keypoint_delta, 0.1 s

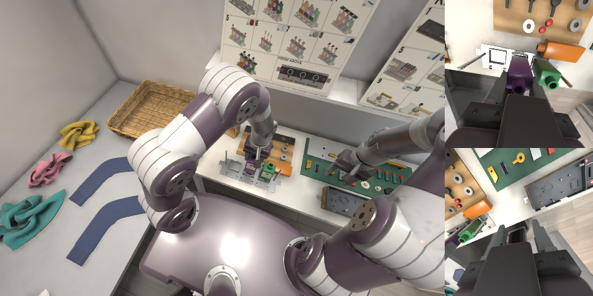R 410 604 239, -1 100 0, 81 1 -59, 56. L 131 672 344, 0 100 0, 93 0 -36, 49. Base. Camera 824, 0 86 51, 100 0 0

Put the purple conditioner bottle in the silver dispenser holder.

R500500500 L500505501490499502510500493 B500500500
